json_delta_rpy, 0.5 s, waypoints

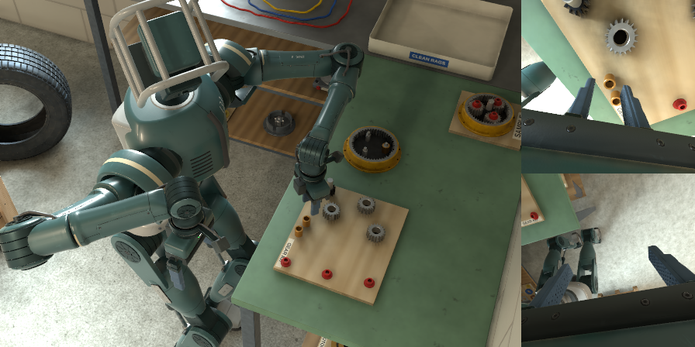R 260 -326 335, 0 0 -100, 0 -100 0, 110. L 352 91 87, 0 1 -100, 76 -65 -1, 38. Base. Camera 730 -944 1500, -29 58 -76, 90 43 -2

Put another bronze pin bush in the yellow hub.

{"right": {"position": {"x": 0.0, "y": 0.5, "z": 0.1}, "rotation": {"roll": 0.1, "pitch": 0.0, "yaw": 0.0}}, "left": {"position": {"x": -4.3, "y": -13.8, "z": -21.7}, "rotation": {"roll": -0.3, "pitch": -0.2, "yaw": 1.6}}, "base": {"forward": -0.1, "left": 0.2, "turn_left": 0.0}}
